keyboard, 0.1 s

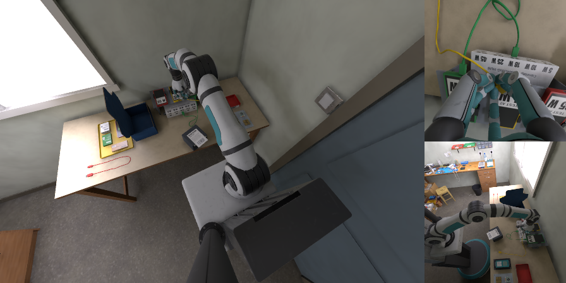R -191 725 724, 9 99 -4, -91 10 40, 16, tips 0 -12 145, 10 -3 144, 12 12 145, -13 13 145, -9 -2 144. Base. Camera 1692, 0 89 46, 100 0 0

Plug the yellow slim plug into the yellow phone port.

> d1 f1 s1 x15
